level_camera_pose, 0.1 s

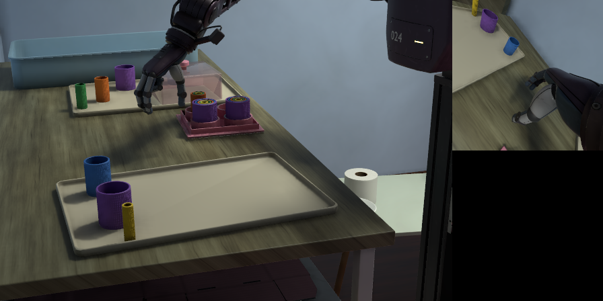R -128 374 1294, 3 100 -2, -85 1 -53, 61, tips 12 2 105, 20 76 105, 5 76 105, -8 34 55, -18 32 50. Base. Camera 475, -1 34 94, 100 2 0
R468593573503600498415501447061t500500500i500500500m500500500r500500500l500500500 B500500500

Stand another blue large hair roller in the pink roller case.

R461594560502600498415501447062
